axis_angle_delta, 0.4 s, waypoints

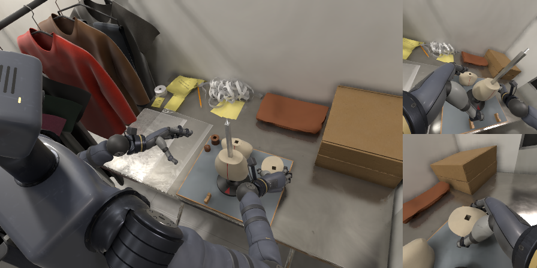R 597 -219 61, 64 42 -64, 55 -84 0, 85, tips 15 -8 124, 21 95 127, 4 90 126, -12 88 121, -28 91 108. L 411 43 250, 24 -83 -50, -96 -28 -1, 96, tips 15 20 119, 21 -112 121, 4 -114 121, -13 -114 117, -28 -112 97. Base. Camera 44 -444 1005, 45 47 -76, 59 -79 -14

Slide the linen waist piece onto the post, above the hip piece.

right position: -0.1 -0.1 1.9; rotation: -0.06 0.84 -0.54 0.1; gripper: 6.4; thumb: 0.0 4.2 0.2; index: -0.1 -2.5 -0.1; middle: 0.1 -2.3 -0.4; ring: 0.0 -0.4 0.0; little: 0.0 -0.5 0.0
left position: 0.1 0.0 0.0; thumb: 0.0 0.0 0.0; index: 0.0 -0.4 -0.3; middle: 0.0 0.0 0.0; ring: 0.0 0.0 0.0; little: 0.0 0.0 0.0
base: 0.0 0.0 0.0
